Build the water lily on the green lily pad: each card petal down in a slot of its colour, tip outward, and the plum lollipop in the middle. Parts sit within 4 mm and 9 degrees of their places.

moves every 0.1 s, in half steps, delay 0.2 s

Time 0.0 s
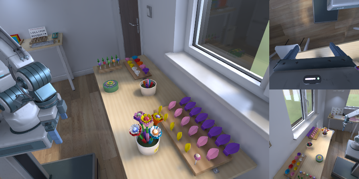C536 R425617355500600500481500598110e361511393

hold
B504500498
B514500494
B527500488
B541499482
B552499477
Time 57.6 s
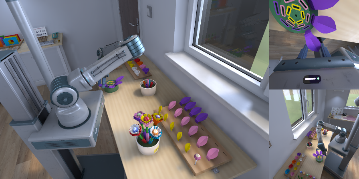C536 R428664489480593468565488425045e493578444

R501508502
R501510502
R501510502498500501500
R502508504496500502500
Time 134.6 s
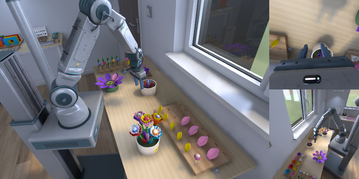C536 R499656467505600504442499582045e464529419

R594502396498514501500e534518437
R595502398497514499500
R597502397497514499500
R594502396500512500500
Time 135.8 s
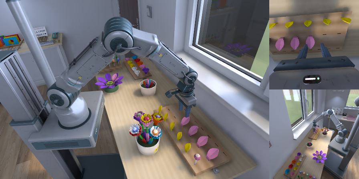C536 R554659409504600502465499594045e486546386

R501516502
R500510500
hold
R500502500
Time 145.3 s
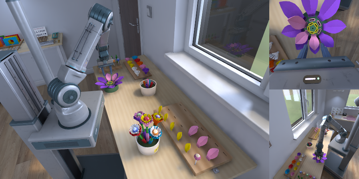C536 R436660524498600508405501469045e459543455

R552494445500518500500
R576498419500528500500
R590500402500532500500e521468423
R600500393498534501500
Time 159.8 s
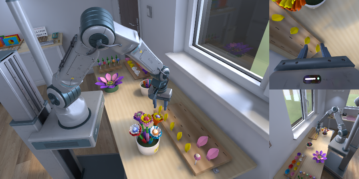C536 R527656415503600506410500544045e472536376

R603502396497554499500
R603502396498554501500
R600506400498552501500e540558476
R594512409497550499500e541562480
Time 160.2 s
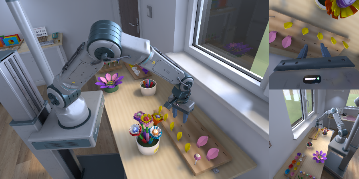C536 R545656396504600504431500572045e478543370

R575520426499540498500
R556526447499528498500
R531528471500516500500
R514524487
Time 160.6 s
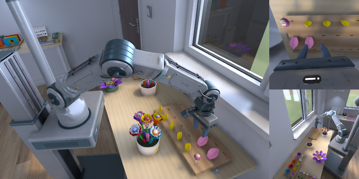C536 R566659376504600502462499592045e486556365

R505518496499502498500
R502514499
hold
R499504503
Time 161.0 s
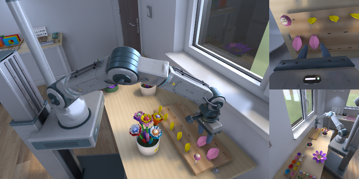C536 R569664373505600502467500594045e489562364

hold
hold
hold
R500502500
R500506500
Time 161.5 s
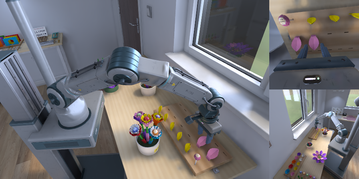C536 R569665373505600502467500594045e490562364

R500516500
R500522500
R500522500501500502500
R502520499
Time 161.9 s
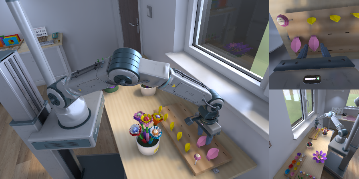C536 R569666373505600502467500594045e490563364

R502514499
R500508500
hold
hold
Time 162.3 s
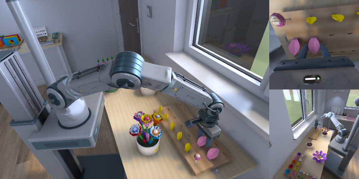C536 R569670373504600502467499594045e492566364

hold
R500500500500500500494
hold
hold
hold
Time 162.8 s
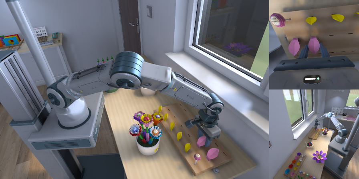C536 R569671373504600502467499594040e492566364

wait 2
R500494500
R500486500
R500466500
R498446501
R492424508500494500500
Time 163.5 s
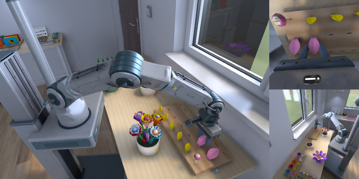C536 R569669373504600502467499594039e491565364

R480412520498484501500
R456420539498468501500
R430440561499450503500
R410466578497434503500e449438507
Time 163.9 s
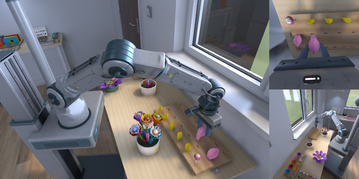C536 R567655375504600502462500592039e487556366

R399486590497424503500
R392498593495420504500
R392500593495420504500
R393502595497420503500
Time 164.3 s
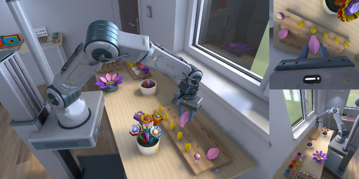C536 R550647389502600501426501568039e476543368

R393502595497420503500
R392502593496420502500e473468527
R395500594496420502500e476472530
R395500594496420500500e480476535
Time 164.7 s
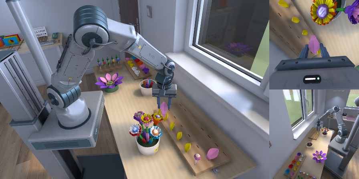C536 R525647411501600497400501509039e468534373

R395502594496420500500
R395502594497420499500
R395502594497422499500
R395500596497422497500
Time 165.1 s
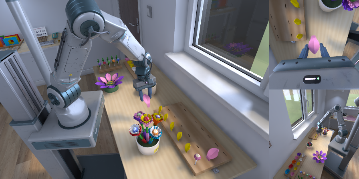C536 R503648431504600495412501453039e464528381

R395500596497420497500
R397500595499420498500
R397502595499420498500e517508558
R395502596500420496500e520512566
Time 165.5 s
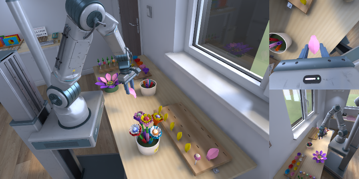C536 R481648450509599496452500412039e462525392

R394502598500420496500
R394502598501420497500
R394504598501422497500
R395510596503422497500
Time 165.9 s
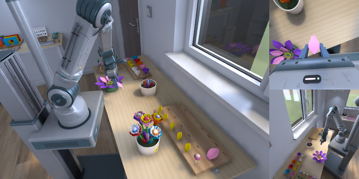C536 R459648470513599501508500400039e465527406

R398520592503424497500
R412534579502434499500
R429542563502448499500
R455544541502466499500
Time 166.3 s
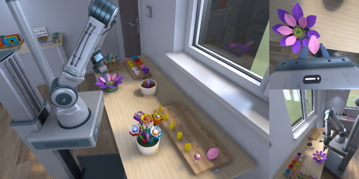C536 R437651490513599510559500420039e469534427

R475538522502482499500
R491530508503494501500
R498522501
R499512498
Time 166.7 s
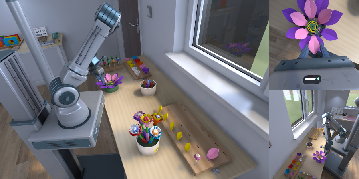C536 R429659497511599512575500434039e469542443

R500506500500500500500
R502502499e507506501
hold
hold
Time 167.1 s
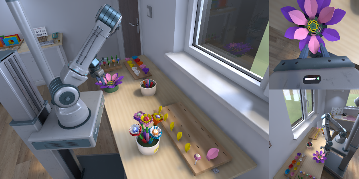C536 R429662498510599513575501434039e470544445

hold
R500500500
R503500501499500498500
R503502503497500499500
R504504505
R504506505
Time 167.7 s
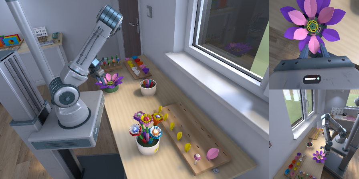C536 R429662498511599513575501434039e471545445

R503508503
R501508502498500501500
R501506502497500503500
R504502505491500508500
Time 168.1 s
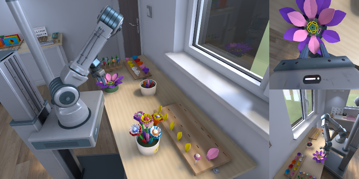C536 R430663498511599512575500434039e471546446

R507498506484500513500
R508498508481500517500
R505500507483500516500
R504504505488500512500
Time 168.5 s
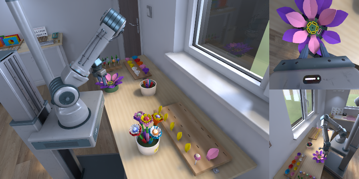C536 R430664499507599507575500434039e475550446

R502506504491500508500
R501508502
R500508500
hold
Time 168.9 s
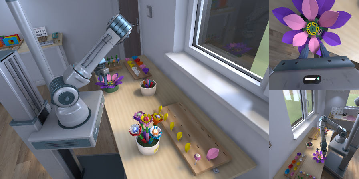C536 R431665500496600496575500434039e480556446

hold
hold
R500500500500500500506
hold
hold
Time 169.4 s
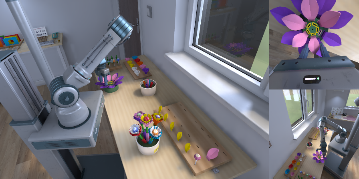C536 R431666501496600495575500434039e480557447

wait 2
R500496500
R500490500
R500480500
R502472499
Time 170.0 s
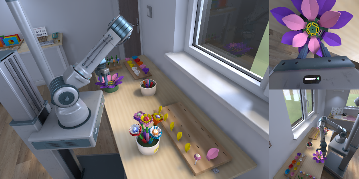C536 R431665501496600495575500434045e480557447

R502464499
R501462497
R503468497500502500500
R518478486498512501500
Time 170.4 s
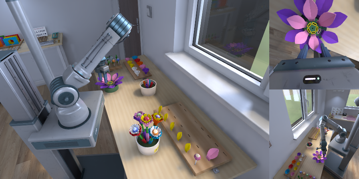C536 R432659501496600495575500434045e480554444

R540490472498526501500
R566496452500542500500e517478429
R588500431502556499500e518470405
R604500418500566500500e512464392
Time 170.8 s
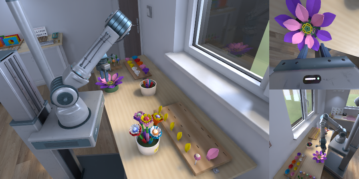C536 R435655498495600495569500428045e480550438

R609500414500572500500e502464390
R610502413499574498500e495468393
R610502411499574498500
R607500410499572498500
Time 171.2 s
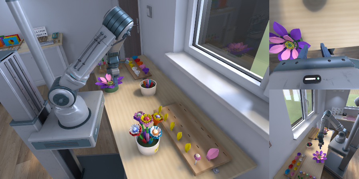C536 R459655480493600499524500403045e483543417

R606500408499572498500
R605500406499572498500
R605500406500574500500
R603500405500574500500
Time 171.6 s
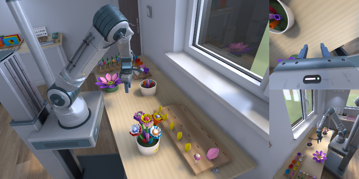C536 R481656461494600502472500404045e479538397

R602502403499572498500
R601502402499572498500
R600502400499572498500
R598500399497574499500e498512455
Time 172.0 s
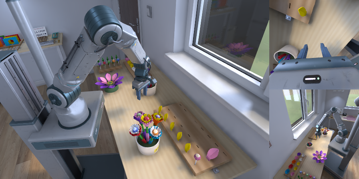C536 R502656441496600505428500431045e475536384

R598500399497572499500e502516460
R597502397500572500500
R596502395499572498500
R593500394499574498500
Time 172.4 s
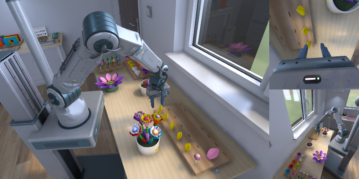C536 R521656423498600505404500471045e474538374

R593500392497574499500
R590502391498572501500
R590502391500572500500
R589500389499572498500
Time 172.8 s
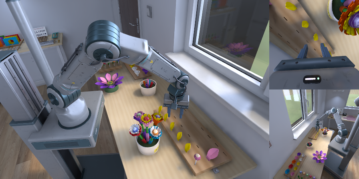C536 R540656401501600505403500523045e477543368

R586500386497572499500
R583504390498570501500
R579510396500568500500e538564481
R566518410499556498500e534564483
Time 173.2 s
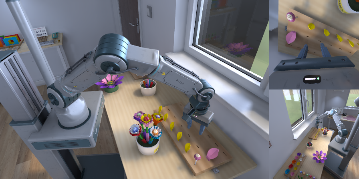C536 R561656375503600504432500573045e482551364

R549524433497542499500
R531526460497526499500
R516524482499512498500
R506520493
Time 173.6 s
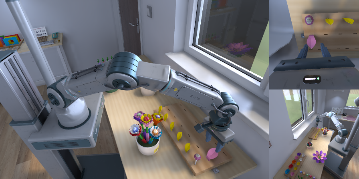C536 R572659359504600502461499592045e490565361

R502516499
R501510502500500500500
R500506500
hold
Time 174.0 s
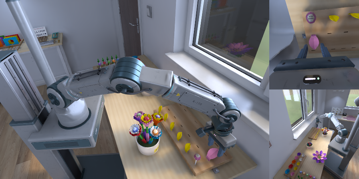C536 R575664357505600502466500594045e492569361

hold
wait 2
R498502501
R498506501
R499514498
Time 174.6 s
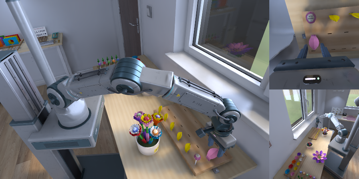C536 R575665357505600502466500594045e492569361

R499522498
R500524500
R500520500
R500512500
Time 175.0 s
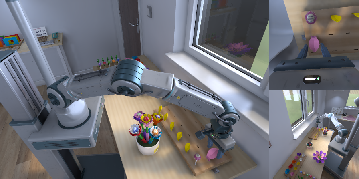C536 R575668356505600502466500594045e492571361

R500506500
hold
R500502500
hold
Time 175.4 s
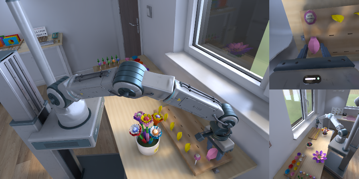C536 R575670356505600502466500594045e493572361

hold
R500500500500500500494
hold
hold
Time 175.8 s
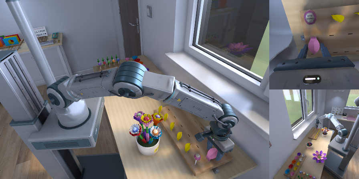C536 R575671356505600502466500594045e493572361

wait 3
R500494500
R500486500
R500466500
R498444501
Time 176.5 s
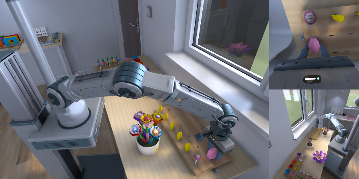C536 R575670356504600502466500594039e493572361

R492422508500504500500
R482412519500508500500
R460420544499514503500
R437440566499522503500
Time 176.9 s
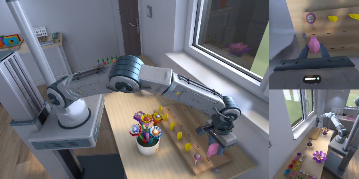C536 R574662357505600502467500594040e491566362

R418466588500528504500e451414539
R407486597500532504500
R403498603501534506500
R402500606501536506500
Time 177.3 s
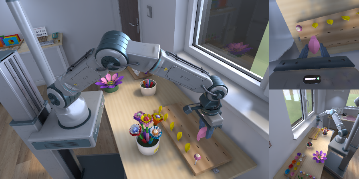C536 R565648367504600501479500598040e482548368

R400502607501536506500
R399502605501534506500
R401500604502534506500
R404500605502534506500
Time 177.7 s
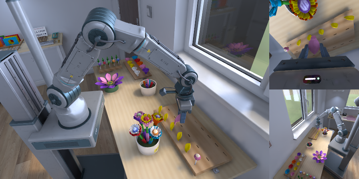C536 R542647391500600500506500600040e473535381

R402500606502534506500
R402502606502534506500
R402500606502536504500
R402500606502536506500e463478545
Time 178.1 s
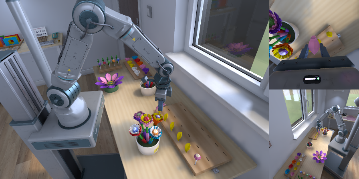C536 R521647413497600502530500595040e464526393

R402500606502534506500e466482541
R404502605502534506500
R404502605504534505500
R403502608504536505500
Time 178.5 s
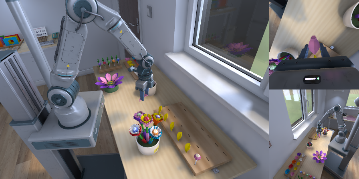C536 R501648435494600504553500585040e456521403

R404500605503536503500
R404500605503534503500
R404502605505534502500
R405504607506536504500
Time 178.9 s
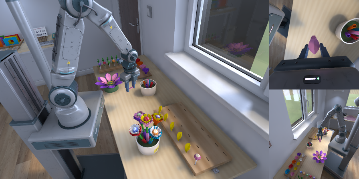C536 R481648457493599507573500569040e449519414

R404510605504536505500
R409520601503534503500
R421532589505528502500
R437542571505522502500
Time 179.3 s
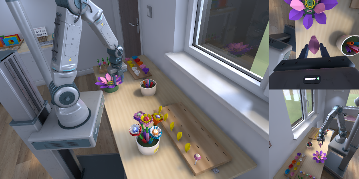C536 R460649478493599512587500549040e443519425

R461544545503516501500
R478540525
R491530508
R498522501
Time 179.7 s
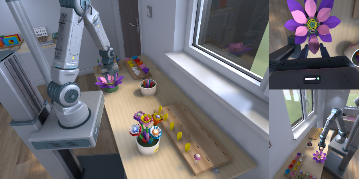C536 R448656493494599515594500534040e440524439

R501512497
R502506499
hold
R500500500
